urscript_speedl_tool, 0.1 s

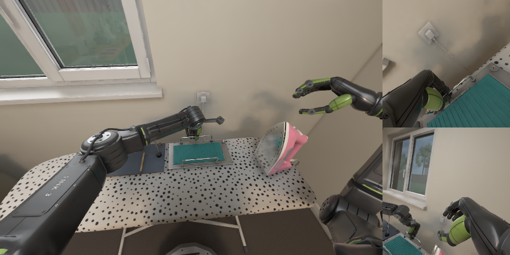R 328 231 354, -71 65 29, -23 -60 77, 36, tips 15 22 124, 21 72 125, 4 73 125, -12 73 122, -27 75 109. L 25 524 484, -1 100 -9, -1 -9 -100, 0, tips 14 -40 124, 21 -51 126, 4 -51 124, -12 -48 121, -27 -49 109. Base. Head -6 43. Camera 1433, 0 68 73, 100 0 0

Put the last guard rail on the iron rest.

speedl(in_tool([0.000, 0.000, 0.000, 0.00, 0.00, 0.00]), a=5) # right
rq_move(159) # right
set_thumb([0.000, 0.000, 0.000]) # right
set_index([0.000, 0.000, 0.000]) # right
set_middle([0.000, 0.000, 0.000]) # right
set_ring([0.000, 0.000, 0.000]) # right
set_little([0.000, 0.000, 0.000]) # right
speedl(in_tool([0.000, 0.000, 0.000, 0.00, 0.00, 0.00]), a=5) # left
rq_move(255) # left
set_thumb([-0.001, 0.025, 0.002]) # left
set_index([0.001, -0.027, 0.001]) # left
set_middle([0.000, -0.025, 0.000]) # left
set_ring([0.000, -0.025, 0.000]) # left
set_little([0.000, -0.020, 0.000]) # left
set_base([0.000, 0.000, 0.00])
set_head([0.00, 0.00])
